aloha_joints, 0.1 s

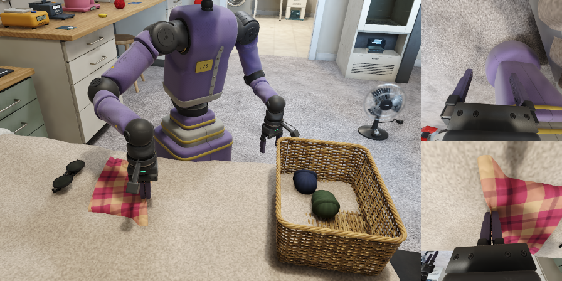R joints 33 62 -22 86 64 -88 36, 367 -369 614, 0 0 -100, -48 -88 0, 2. L joints -3 29 -14 115 22 -90 23, 251 194 503, 0 0 -100, 0 -100 0, 68. Torso joints 139. Camera 978 -605 1148, -70 50 -51, 57 82 2
[-0.053, 0.505, -0.237, 2.015, 0.389, -1.571, 0.405, 1.00, 0.584, 1.086, -0.378, 1.509, 1.111, -1.543, 0.622, 0.02, 0.139]

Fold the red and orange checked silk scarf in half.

[-0.054, 0.505, -0.237, 2.015, 0.389, -1.570, 0.405, 1.00, 0.587, 1.073, -0.400, 1.576, 1.100, -1.560, 0.609, 0.01, 0.139]
